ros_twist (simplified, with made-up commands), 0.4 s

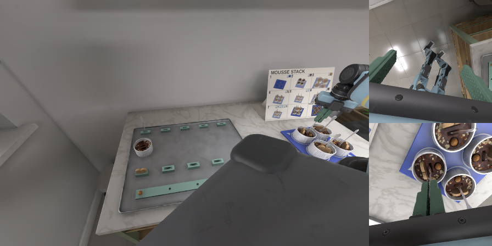R 108 -828 146, 0 0 -100, -96 -27 0, 2. L 303 332 335, -1 0 -100, 49 -87 -1, 110. Base. Head -39 42. Camera 148 -53 538, 57 -47 -67, -64 -77 0

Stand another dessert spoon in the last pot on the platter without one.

right_twist: {linear: {x: 0.000, y: -0.003, z: -0.006}, angular: {x: 0.00, y: 0.00, z: 0.02}}
right_gripper: {position: 0.000}
left_twist: {linear: {x: 0.000, y: 0.000, z: 0.000}, angular: {x: 0.00, y: 0.00, z: 0.00}}
left_gripper: {position: 0.110}
cmd_vel: {linear: {x: 0.000, y: 0.000}, angular: {z: 0.000}}
head: {pan: 0.00, tilt: 0.00}
